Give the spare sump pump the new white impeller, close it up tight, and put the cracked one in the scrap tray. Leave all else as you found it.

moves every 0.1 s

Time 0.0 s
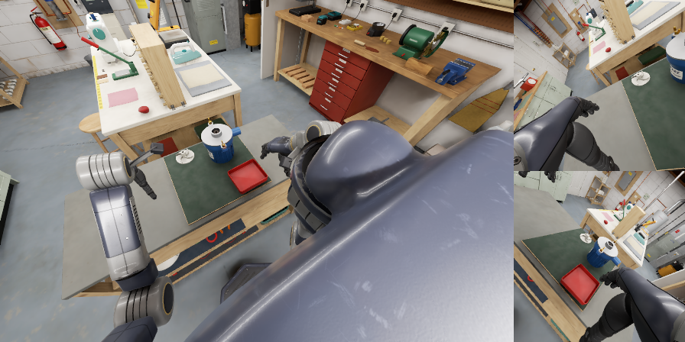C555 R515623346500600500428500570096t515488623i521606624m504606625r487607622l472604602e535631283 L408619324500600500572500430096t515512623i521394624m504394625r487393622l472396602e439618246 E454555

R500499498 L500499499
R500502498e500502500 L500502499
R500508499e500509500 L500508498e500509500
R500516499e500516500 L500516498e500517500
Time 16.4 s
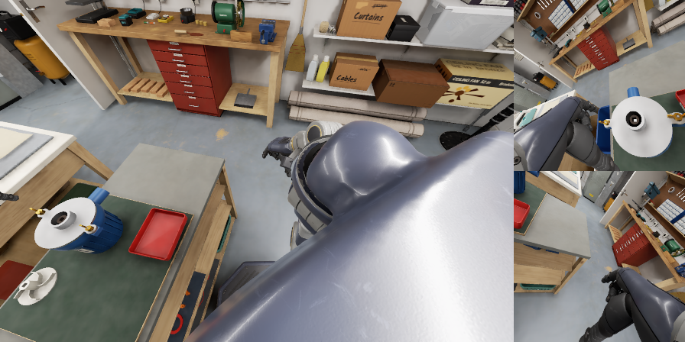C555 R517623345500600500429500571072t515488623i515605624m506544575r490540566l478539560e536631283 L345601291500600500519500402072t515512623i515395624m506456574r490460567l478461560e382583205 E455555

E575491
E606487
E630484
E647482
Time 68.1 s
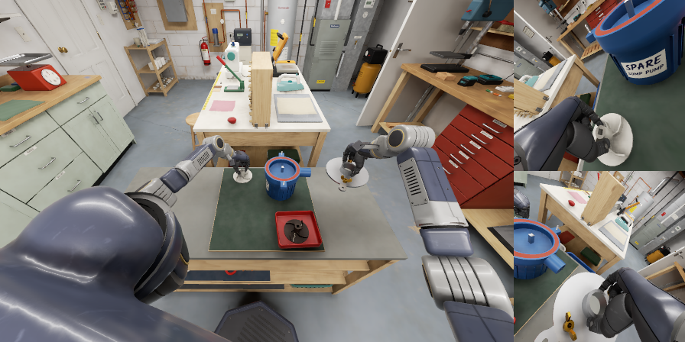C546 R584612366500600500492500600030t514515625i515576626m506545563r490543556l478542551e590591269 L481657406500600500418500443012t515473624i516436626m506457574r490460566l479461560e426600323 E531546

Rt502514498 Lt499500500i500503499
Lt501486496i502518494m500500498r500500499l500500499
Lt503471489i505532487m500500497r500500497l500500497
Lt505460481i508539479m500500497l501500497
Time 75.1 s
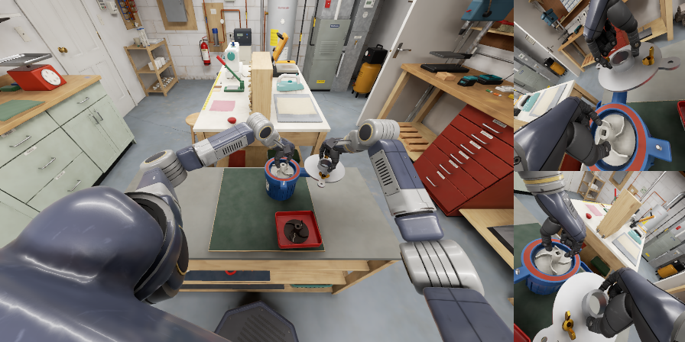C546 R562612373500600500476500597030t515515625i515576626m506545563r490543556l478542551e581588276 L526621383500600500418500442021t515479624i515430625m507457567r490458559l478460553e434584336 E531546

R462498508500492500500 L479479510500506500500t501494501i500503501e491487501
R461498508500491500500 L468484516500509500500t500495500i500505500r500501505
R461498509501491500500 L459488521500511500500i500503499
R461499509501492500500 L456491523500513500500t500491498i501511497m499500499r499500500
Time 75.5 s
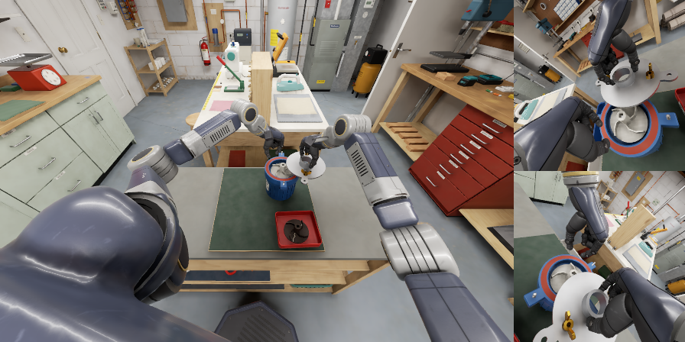C546 R545612377500600500463500593030t515515625i515576626m506545563r490543556l478542551e572584281 L513614391500600500412500453013t515473624i515434625m507457574r490460566l479461559e429581335 E531546

R462498509500492500500 L456492523500513500500t500498500i500502500m499500500r500500501
R464498508500492500500 L460492521500512500500t501491498i501509498m500500499r500500499e497492501
R471499506501493500500 L470494515500509500500t502480493i503520492m500500497r500500497l500500497
R478501503501495501500 L480496509501506501500t500502501i500496501m500499500r500500501l500500501
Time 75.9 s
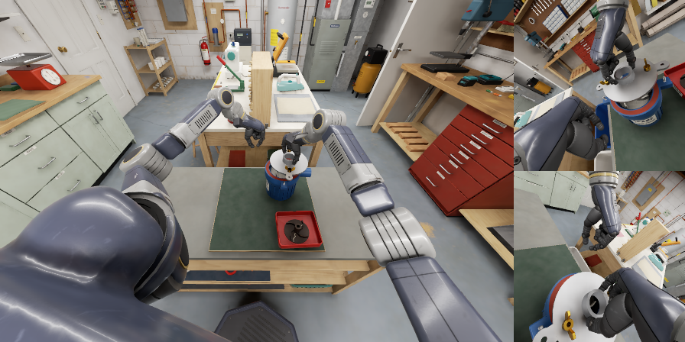C546 R530612382500600500453500588030t515515625i515576626m506545563r490543556l478542551e562578286 L497611400501600500405501468000t516462622i517447622m506457573r490460565l479461559e427578334 E531546

R488503500 L491497503501503501500i498489503r500500501l500500501
R496504499 Lm500500502r500500502
R501504498
R501502498 Lt500501500
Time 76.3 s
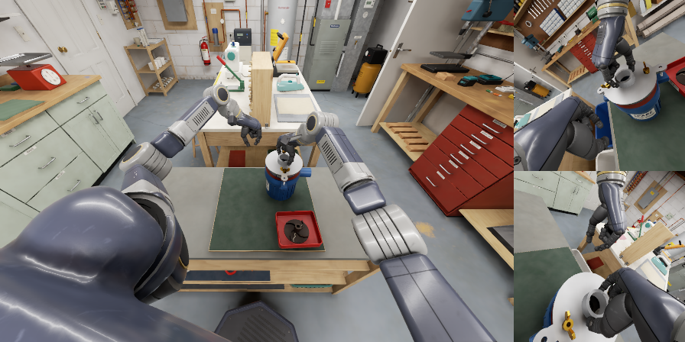C546 R526614383499600500451500587030t515515625i515576626m506545563r490543556l478542551e559578287 L494611401500600500404500471008t515470624i515437625m506456574r490460566l478461560e426578334 E531546

hold
R500498497
hold
hold
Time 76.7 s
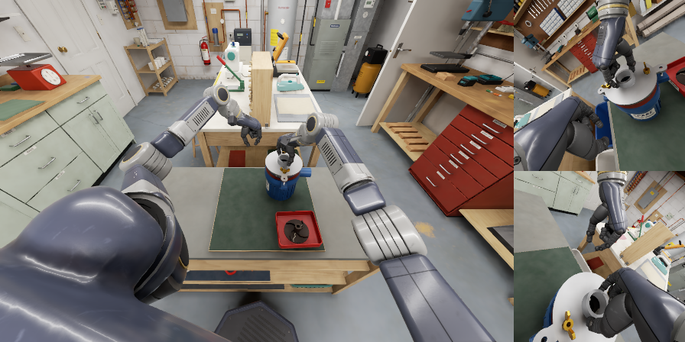C546 R527615383499600500451500587030t515515625i515576626m506545563r490543556l478542551e559578286 L494611401500600500404500471008t515470624i515437625m506456574r490460566l478461560e426578334 E531546

hold
hold
hold
R500500498500498499500
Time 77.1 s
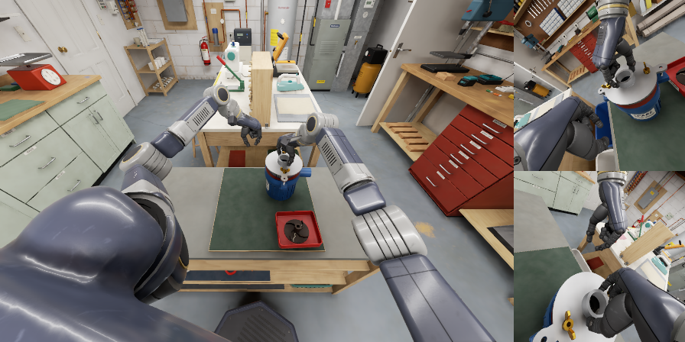C546 R527615383499600500451500587030t515515625i515576626m506545563r490543556l478542551e559578286 L494611401500600500404500471008t515470624i515437625m506456574r490460566l478461560e426578334 E531546

R500501498500497499500
R500502498500498500500
R500502497
R500503497
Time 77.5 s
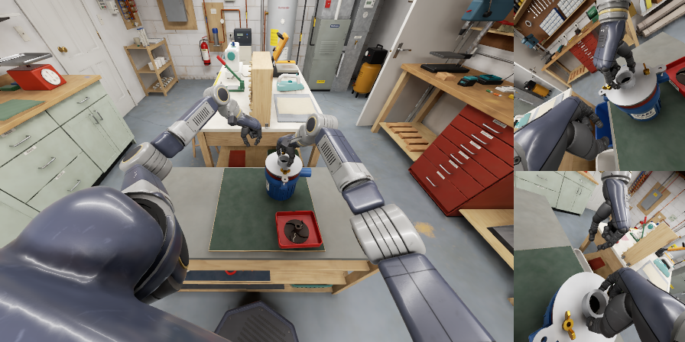C546 R527617383500600500449500586030t515515625i515576626m506545563r490543556l478542551e558578287 L494611401500600500404500471008t515470624i515437625m506456574r490460566l478461560e426578334 E531546

R500503497
R500503497
R500503497
R501504498
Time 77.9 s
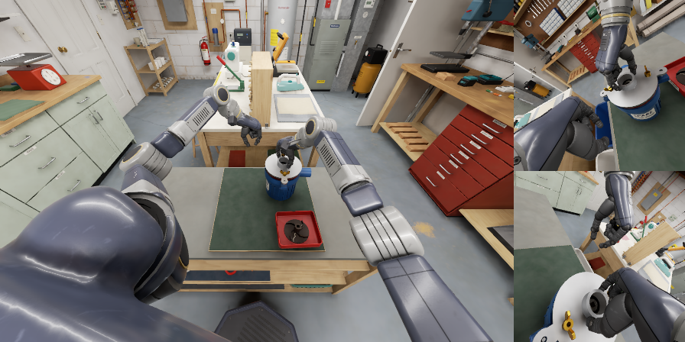C546 R526619383500600500449500586030t515515625i515576626m506545563r490543556l478542551e558579286 L494611401500600500404500471008t515470624i515437625m506456574r490460566l478461560e426578334 E531546

R501506498
R500506497
R500505497
R500502497t500514497i502487498
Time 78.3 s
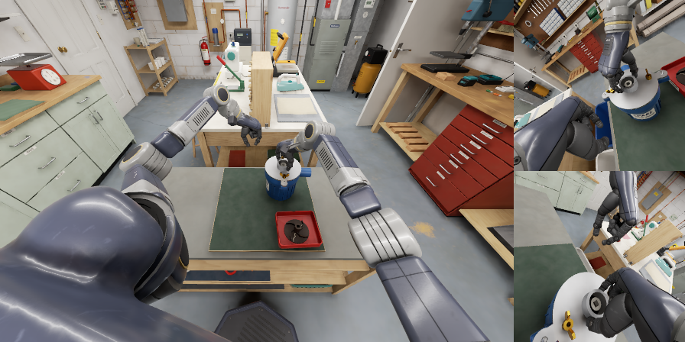C546 R526622383500600500449500586030t515515625i515576626m506545563r490543556l478542551e558580286 L494611401500600500404500471008t515470624i515437625m506456574r490460566l478461560e426578334 E531546

hold
hold
R501498498
hold
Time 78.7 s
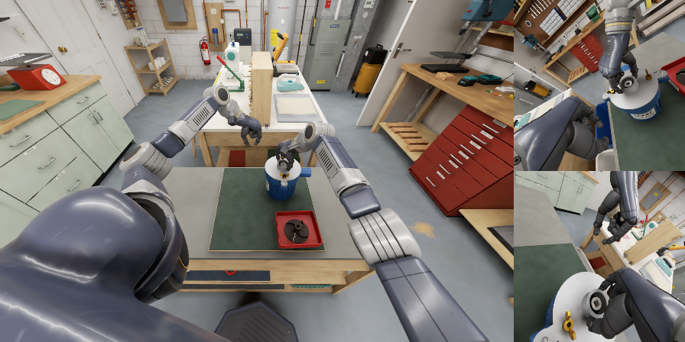C546 R527622383500600500449500586030t515515624i516577626m506545563r490543556l478542551e558581286 L494611401500600500404500471008t515470624i515437625m506456574r490460566l478461560e426578334 E531546

hold
R500499497t500510499i501490499
Rt500504500i500497500
Rt500499500i500501500
Rt500498500i500502500
Rt500497500i500503500
Rt500496500i500504500
Ri500504500m500499505r500500503l501498502
Rm500498507r500499503l501498506
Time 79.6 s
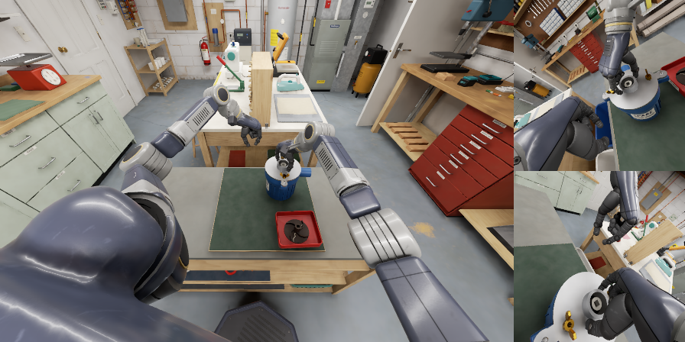C546 R526622383500600500449500586038t514511624i515582626m506544564r490542556l478541551e558581286 L494611402500600500404500471008t515470624i515437625m506456574r490460566l478461560e426578334 E531546

Rm500498508r500498507l500499504
Rt501500500m500500506r500499504l500499503
R501498498m500501504l500500502 L501499499
R501495498m500501503r500500502 L507500498
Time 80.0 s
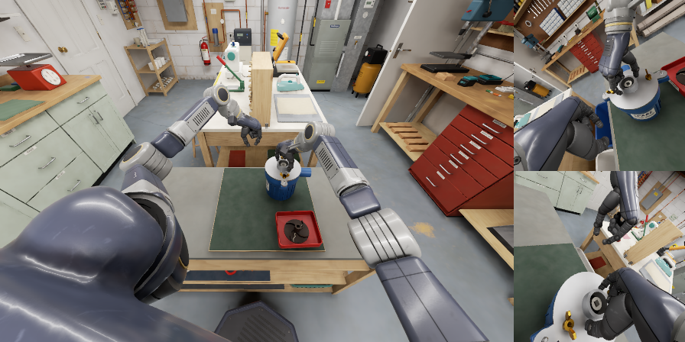C546 R527622383500600500449500586038t515510624i515583626m506543573r490541562l478539556e558580286 L494611402500600500404500471008t515470624i515437625m506456574r490460566l478461560e427578334 E531546

R500491497l500500502 L514501498
R501486497500501500500r500500502 L526503497
R501482496500503500500t500504500i500497499r500499503l501500502e506493500 L536504497
R502482492500508500500t500512500i500489499 L541504497
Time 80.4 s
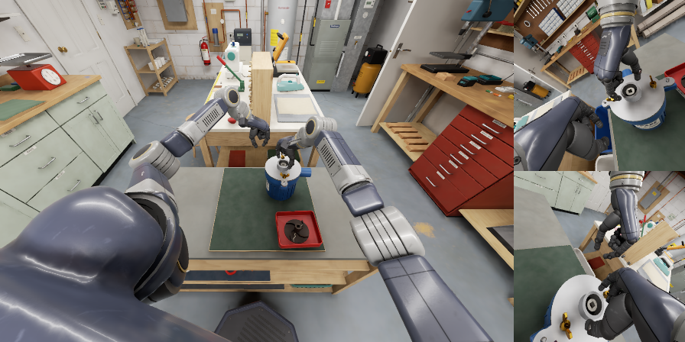C546 R527617382500600500450500587037t515511624i515582626m506544574r490540565l478539559e560579286 L505612401500600500404500471008t515470624i515437625m506456574r490460566l478461560e433578337 E531546

R502484487500514500500t500512500i500488500 L542504497e526495511
R503487484500519500500t500511500i500488500 L541504497
R503489483500522500500t500509500i500490500 L538504497
R503495482500524500500t500508500i500495500 L529503497
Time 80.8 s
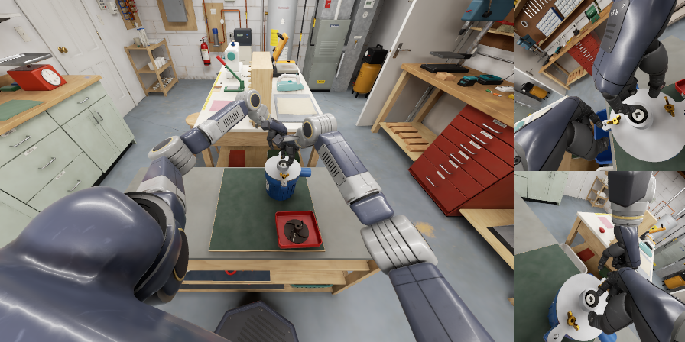C546 R528611377500600500475500597016t515524624i515568625m506544574r490540566l479539559e565584284 L522615401500600500404500471008t515470624i515437625m506456574r490460566l478461560e443577341 E531546

R502501482500524500500t500503500i500496500 L518501498
R502506483500523500500i499500500 L508500498
R503508484500521500500t500503499i500495499m500500499r500501499
R502507487500516500500t500502500i500499500m499500500r500501500
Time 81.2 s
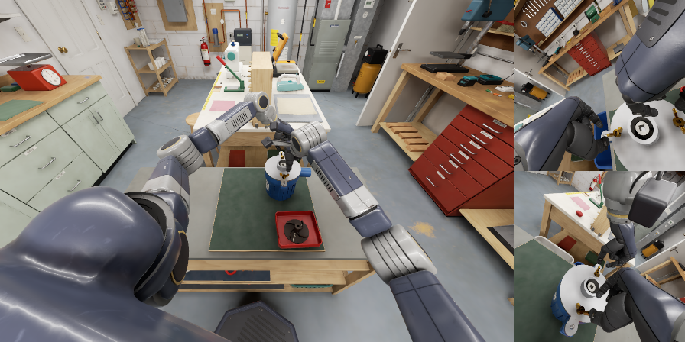C546 R529614370500600501509499600011t515528624i515565625m506543574r490540566l479539559e567590281 L527615400500600500404500471008t515470624i515437625m506456574r490460566l478461560e447577342 E531546

R502504492499510500500t500504499i501496499m500500499r500500499
R501501495t500508498i501493498m500500497r500500497l500500498
R501499498500501500500t500501500i500499500m500500501r499500500l500499500
Rt500503499i500497499m500500499r500500499l500500499
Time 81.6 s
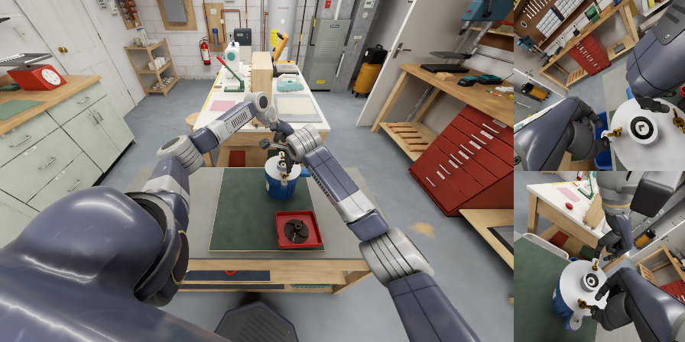C546 R529615368500600500518500598002t515535623i516559624m506543572r490540564l479539558e566591281 L527615400500600500404500471008t515470624i515437625m506456574r490460566l478461560e447577342 E531546

Rt500495502i499505502m500500502r500500502l500500501
R500499498t500496501i499504501
hold
hold
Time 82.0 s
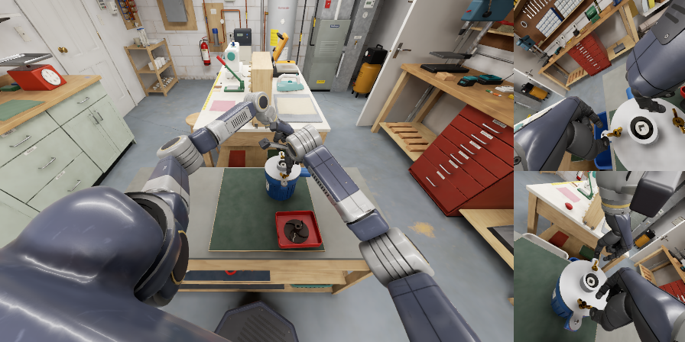C546 R529615368500600500518500598009t515530624i515563625m506543574r490540566l478539559e566591281 L527615400500600500404500471008t515470624i515437625m506456574r490460566l478461560e447577342 E531546

hold
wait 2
R501504497500502500500t500502500i500498500 L500503498500502500500t500498500i500502500
R501509496500503500500t500507499i501494499m500500498r500500498l500500499 L500508497500505500500t500493499i501506499m500500498r500500498l501500499
R500513496500502500500t500502500i500498500m500500501r500500499l501500500 L500511497t500498500i500501500m500500499r500499500l501500500
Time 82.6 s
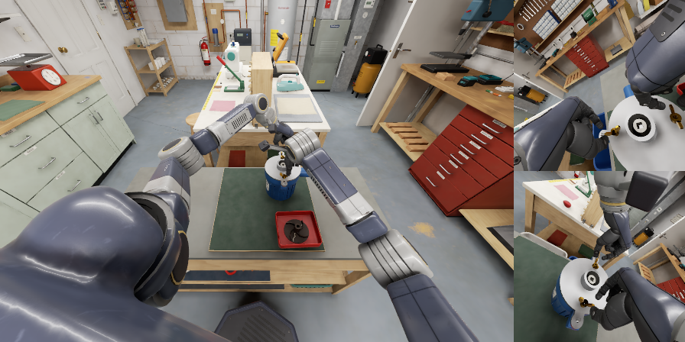C546 R529617368500600500521500598003t515534624i516560625m506543573r490540565l478539559e566592280 L527618400500600500403500475003t515466624i516440625m506456573r490460565l479461559e447578342 E531546

R500513497t500505499i500495499m500500499l501500499 L501511498500502500500t501495499i501505499m500500499r500500499l500500499
R501511498500501500500t500498501i500502501m500500501r500500501l500500501 L500509499t500502501i500498501m500500501r500500501l500500501
R501507498l500500501 L500507498
hold
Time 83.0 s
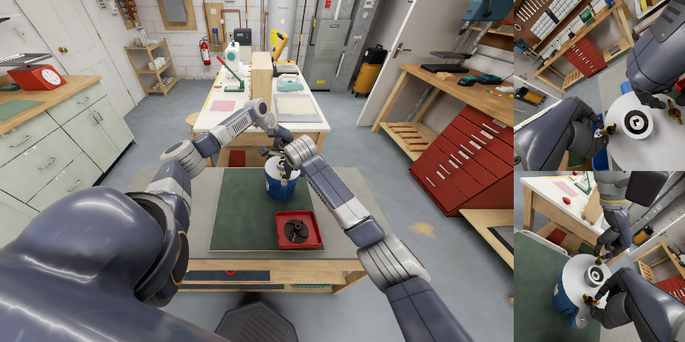C546 R529622367500600500522500598005t515533625i516561626m506543574r490540566l479539560e566594279 L527622400500600500403500476004t515467625i516439626m506456574r490460566l479461560e448580341 E531546

R500500498
Lt500501500
Rt500506500i500494500 Lt500494500i500506500
hold
Rt500506500i501493500 Lt500494500i501506500
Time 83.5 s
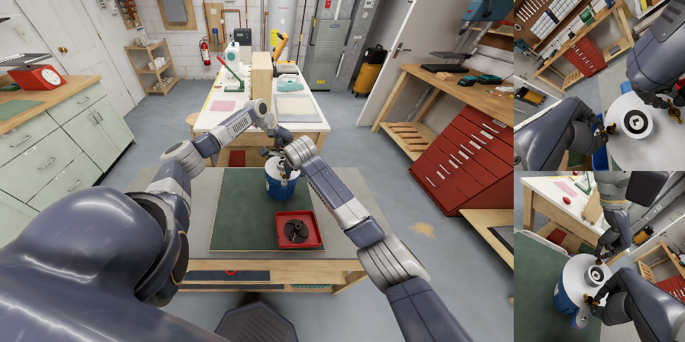C546 R529622367500600500522500598000t515537625i516557626m506543574r490540566l479539560e566595279 L527622400500600500403500476000t515463625i516444626m506456574r490460566l479461560e448580341 E531546

Rt500506500i501493500 Lt500494500i501506500
Rt500505499 Lt500494500
Ri501494498l500500499 Lt500496498i500505498l500500499
Rt501509496i502491496m500500497r500500498l500500498 Lt501492496i501509496m500500497r500500497l500500497
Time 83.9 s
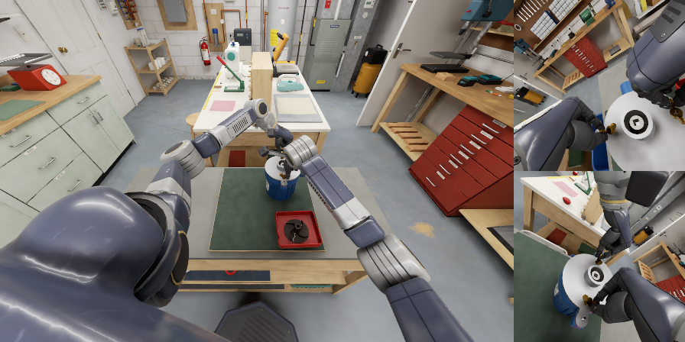C546 R529622367500600500522500598000t515538625i517552626m506543574r490540566l479539559e566595279 L527622400500600500403500476000t515461625i516446626m506456574r490460566l479461559e448580341 E531546

Rt502513495i502489495r500500497l501500497 Lt501489495i502513495l501500497
Rt502515494i501492496m500500497r500500497 Li502511496m500500497r500500497
Rt502514495m500500497r500500497l501501497 Li502511496m500500497r500500497l501499497
Ri501494497m500500497r500500497 Lm500500497
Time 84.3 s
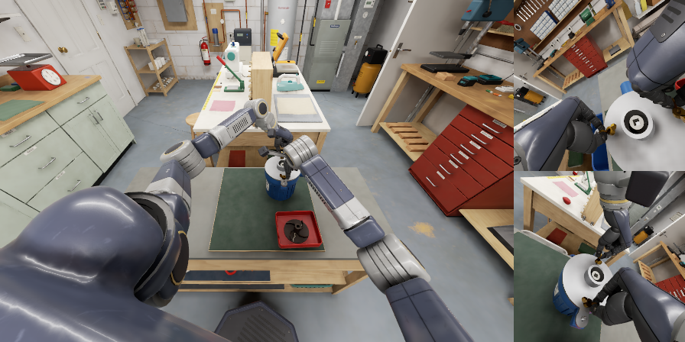C546 R529622367500600500522500598000t515537625i517550625m506544570r490540562l479540556e566595279 L527622400500600500403500476000t515460624i516447626m506456570r490460562l479460556e448580341 E531546

R500496498 L500496498m500500497r500500497l500500498
R500493498i501494497m500500497r500500497l500500498 L500492499m500500497r500500497l500500498
R500489498 L500488500
R500487496500502500500i501494497m500500497r500501497l500500498 L501487501500499500500t502489496m500500497r500499497l500499498
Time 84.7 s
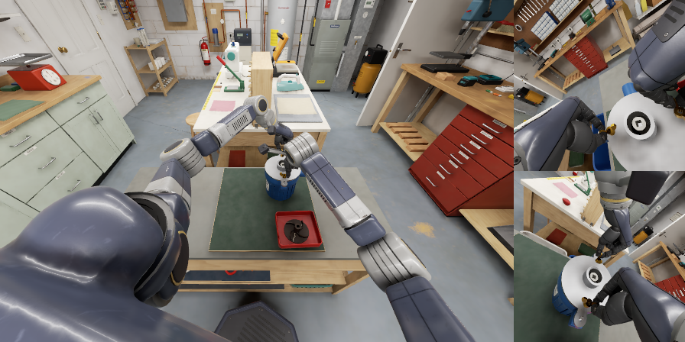C546 R529619367500600500522500597000t515537625i517551625m506544566r490540559l479540553e566594279 L527619401500600500403500476000t515460624i517447626m506456566r490460559l479460553e448579341 E531546

R500488491500506500500 L501489506500495500500e504490503
R500491486500510500500i501494497m500500497l500501498 L500492511500491500500
R500495483500513500500e500500500 L500495514500490500500m500499498r500499499l500499499
R500497484500513500500t503514495i501494497m500501498r499501499 L501497515501490500500
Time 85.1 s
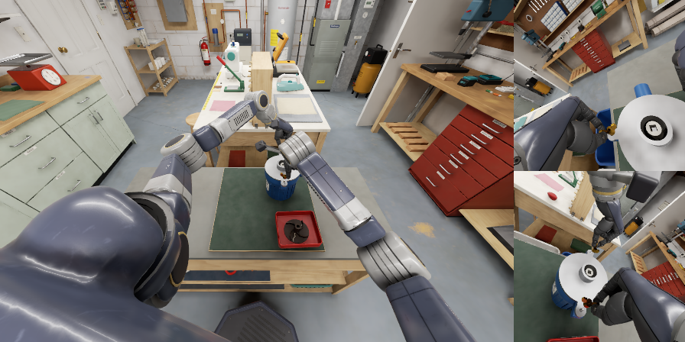C546 R529616361500600500537500593000t515537625i517551625m506544563r490541557l478541551e566593279 L527616406500600500407500464000t515460624i517447626m506456564r490459557l478459552e449576342 E531546

R500500488500509500500 L501499510501493500500
R500502493500504500500 L500502504500496500500r499499499l500500499
R500503496i501494497m500501500r500501499l500501499 L500503501
R500503498 L500502499
